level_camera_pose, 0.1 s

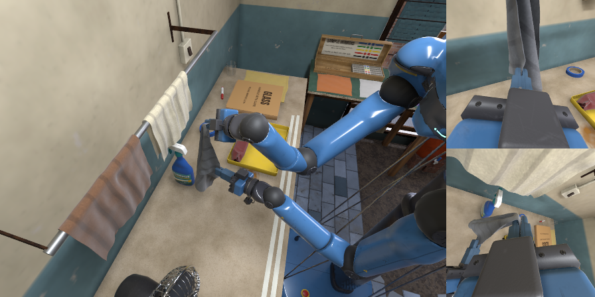R -49 530 577, -55 53 65, 8 -74 67, 6. L -22 726 528, -83 7 55, 55 27 79, 2. Base. Camera 1845, -1 75 66, 100 1 0
R488633394445553565508426567006 L495681382417507555555527579002 B500500500

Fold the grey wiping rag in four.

R488633394445553565508426567000 L495681382417507555555527579000
